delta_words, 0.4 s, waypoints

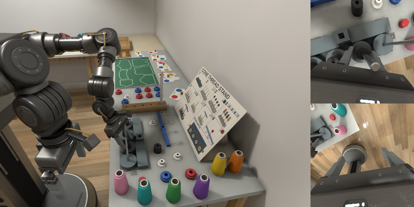R -207 408 280, 0 100 0, -4 0 -100, 110. L -128 623 586, 40 91 -14, -34 0 -94, 52. Base. Camera 675, 0 57 82, 100 -1 0

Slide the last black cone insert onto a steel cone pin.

R right 0 L right 9 up 82 near 1 tipaway 0 B500500500
